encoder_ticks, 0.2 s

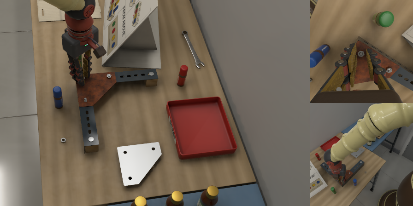R joints -58 25 29 85 0 40 -92, 358 517 67, 1 1 -100, 51 86 1, 20. Torso joints 198. Camera 634 -288 1079, -4 60 -80, 97 20 11
1393,2328,2383,3010,2048,2508,1005,20,198

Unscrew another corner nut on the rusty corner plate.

1393,2328,2383,3009,2052,2510,1297,20,198
